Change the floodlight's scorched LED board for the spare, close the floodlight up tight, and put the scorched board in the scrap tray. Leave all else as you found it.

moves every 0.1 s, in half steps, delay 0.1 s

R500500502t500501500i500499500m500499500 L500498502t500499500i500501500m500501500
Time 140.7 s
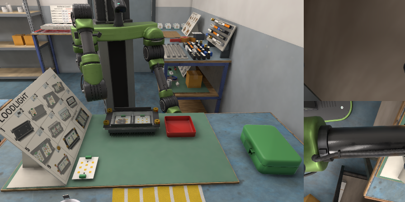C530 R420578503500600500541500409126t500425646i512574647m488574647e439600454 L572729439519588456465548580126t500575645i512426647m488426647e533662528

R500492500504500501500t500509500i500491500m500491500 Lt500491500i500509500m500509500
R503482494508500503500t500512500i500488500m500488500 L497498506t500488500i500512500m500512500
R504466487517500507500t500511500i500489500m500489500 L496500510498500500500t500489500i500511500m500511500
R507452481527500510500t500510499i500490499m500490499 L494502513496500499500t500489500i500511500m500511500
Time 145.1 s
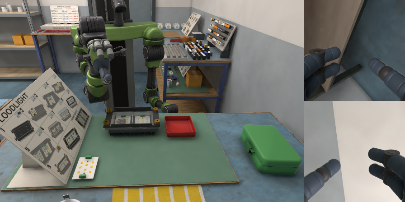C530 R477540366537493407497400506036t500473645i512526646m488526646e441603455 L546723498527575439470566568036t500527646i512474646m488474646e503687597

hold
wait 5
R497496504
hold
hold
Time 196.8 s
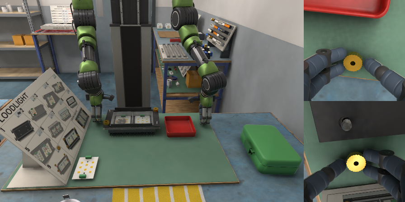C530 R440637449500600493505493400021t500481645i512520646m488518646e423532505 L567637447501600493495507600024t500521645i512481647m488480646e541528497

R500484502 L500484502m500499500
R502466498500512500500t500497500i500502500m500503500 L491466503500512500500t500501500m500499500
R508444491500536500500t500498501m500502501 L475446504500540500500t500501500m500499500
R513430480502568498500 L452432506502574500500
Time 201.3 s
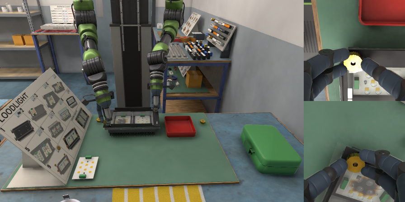C530 R455623425500600500447500585015t500483645i512515646m488515646e421534515 L510623452500600500497500400015t500517644i512485645m488484646e534532545

R499498504500420500500 L502498502500420498500m500511496
R499498504500398500500 L502498502500400498500
R499498504500380500500 L502498502500380498500t500490497i500505498m500509497
R499498506500366498500 L500500500498366500500t500491497
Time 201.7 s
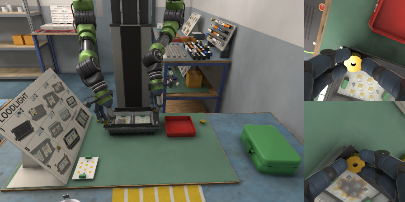C530 R455623425499600500417499556015t500483645i512514646m488515646e421533511 L510623452500600500538500408014t500517644i512487646m488484646e534533542

R499498504500360498500 L500500500498360500500t500492497i500503498
R497498504502358498500 L500498502500358498500t500491497i500506498m500511496
R497496504502358498500 L500498500502358498500t500490496i500508497m500513495
R497496504502358498500 L500498500502358500500t500488496i500509497m500514495
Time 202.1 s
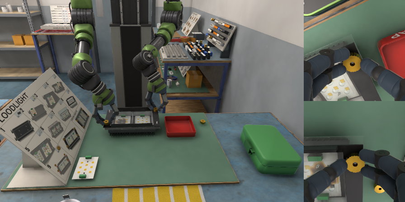C530 R455623425499600499403499477015t500482645i512515646m488515646e423530498 L510623453500600499594500465015t500516644i512486646m488483646e530534530

R497496504502358498500 L500498500502360500500
R497496504502358500500 L500498500500360500500t500489496
R498496502502358500500 L500498500502360500500
R498496502502358502500 L500498498502358500500
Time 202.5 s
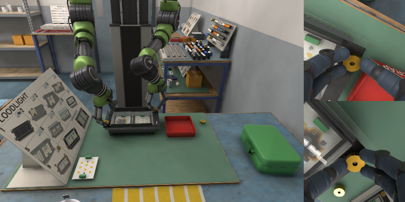C530 R455623425501600498454499411015t500483645i512515646m488514646e428525483 L510623453500600500588500548014t500516644i512485646m488483646e525533518

R498496502502358502500 L502500498502358500500
R498496502502358502500 L502500498500358500500
R500496502502358502500 L502500498500358502500
R500496502502360502500t500515494i500488495 L504500499500358502500
